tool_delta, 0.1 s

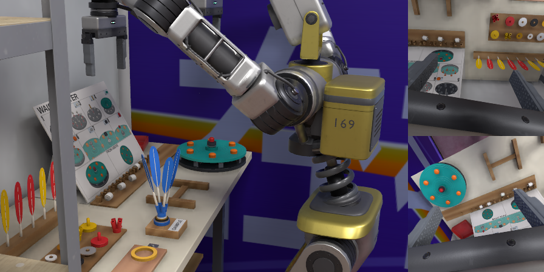R 9 151 1491, 0 100 0, -45 0 -89, 110. L -231 189 1233, 0 100 0, -45 0 -89, 110. Base. Camera 582, 0 28 96, 100 -1 0

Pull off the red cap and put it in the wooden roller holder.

R500499502500500500495 L501498500500500500495 B500500500
